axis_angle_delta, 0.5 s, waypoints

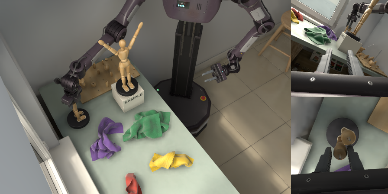R 596 -512 923, -4 -17 -99, -97 23 0, 32. L 193 149 841, 64 -76 12, -72 -54 43, 30. Base. Camera 1348 77 2207, -56 -15 -82, -23 97 -2

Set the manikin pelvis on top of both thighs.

right position: -0.3 -0.3 10.1; rotation: -0.92 0.07 -0.38 1.3
left position: 0.0 0.0 0.0
base: 0.0 0.0 0.0
